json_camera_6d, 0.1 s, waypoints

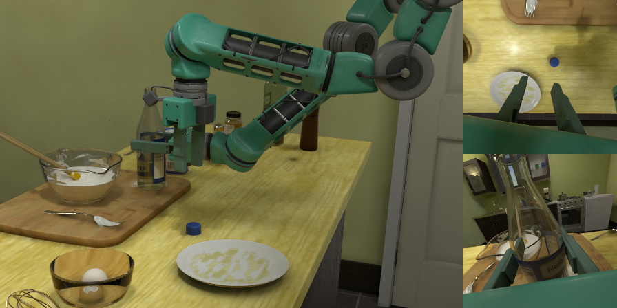R -211 -32 1474, -97 -9 21, 22 -30 93, 64. L -82 26 1236, -4 97 25, 52 -20 83, 44. Base. Camera 1404, 4 -97 -25
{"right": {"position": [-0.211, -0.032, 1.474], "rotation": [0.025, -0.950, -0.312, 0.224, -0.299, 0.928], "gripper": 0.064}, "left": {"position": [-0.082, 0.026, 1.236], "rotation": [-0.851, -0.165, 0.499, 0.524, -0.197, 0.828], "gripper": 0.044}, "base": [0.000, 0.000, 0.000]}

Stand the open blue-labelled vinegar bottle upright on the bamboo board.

{"right": {"position": [-0.210, -0.018, 1.474], "rotation": [0.038, -0.965, -0.258, 0.222, -0.244, 0.944], "gripper": 0.055}, "left": {"position": [-0.083, 0.027, 1.237], "rotation": [-0.851, -0.165, 0.499, 0.524, -0.197, 0.828], "gripper": 0.044}, "base": [-0.001, 0.000, 0.000]}
